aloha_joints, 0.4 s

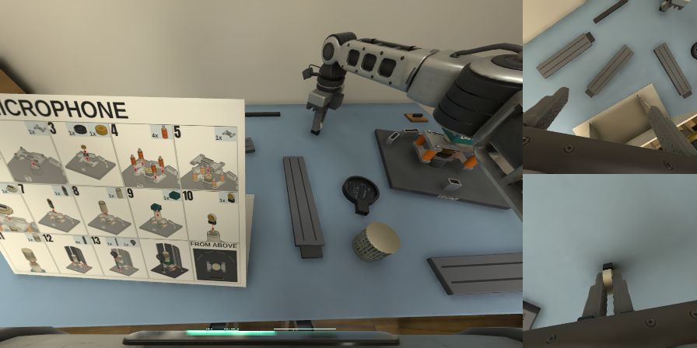R joints 92 18 -96 46 95 -87 -18, 602 -181 30, 0 0 -100, 72 -70 0, 9. L joints 135 38 -98 75 121 -103 -3, 464 197 361, 18 -18 -97, -71 -70 0, 110. Torso joints 294. Base. Head 0 50. Camera 117 0 363, 64 0 -77, 0 -100 0
[2.353, 0.659, -1.713, 1.302, 2.115, -1.791, -0.056, 1.00, 1.597, 0.317, -1.683, 0.802, 1.662, -1.519, -0.321, 0.08, 0.294, 0.000, 0.000, 0.000, 0.001, 0.872]

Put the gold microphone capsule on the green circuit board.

[2.354, 0.658, -1.712, 1.301, 2.116, -1.792, -0.056, 1.00, 1.667, 0.372, -1.673, 0.867, 1.684, -1.582, -0.329, 0.06, 0.294, 0.000, 0.000, 0.000, 0.001, 0.872]
